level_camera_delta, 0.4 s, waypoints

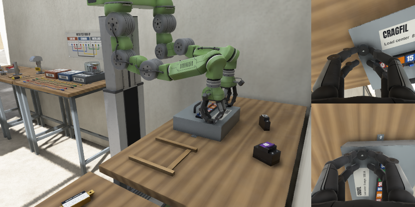R 238 397 938, 0 100 0, -81 0 58, 23, tips 18 -21 147, 18 18 147, -18 17 147, -18 -17 147. L 362 397 1138, 0 100 0, -82 0 -58, 23, tips 18 20 147, 18 -19 148, -18 -17 146, -18 17 147. Base. Camera 485, -1 32 95, 100 4 0

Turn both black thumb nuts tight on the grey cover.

R501500498500514500482t500510497i500487495m500489495r500512495 L502500501500514500483t500487496i500515494m500512495r500488495 B500500500
